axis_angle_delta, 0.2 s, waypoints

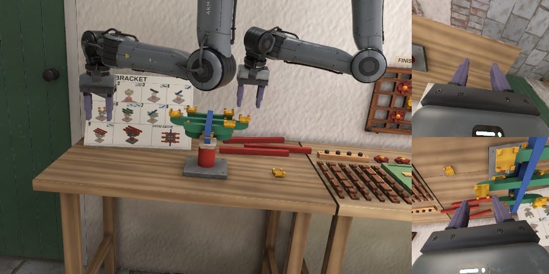R 213 -49 252, 18 -10 -98, 51 86 1, 53. L 347 406 211, 0 0 -100, 50 87 0, 49. Base. Camera -670 707 508, 79 -53 -32, -54 -84 7

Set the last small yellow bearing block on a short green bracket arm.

right position: -3.8 -2.8 -1.6; rotation: -0.44 0.07 0.89 1.1
left position: 0.0 0.0 0.0; rotation: 0.82 -0.57 -0.01 0.1
base: 0.0 0.0 0.0
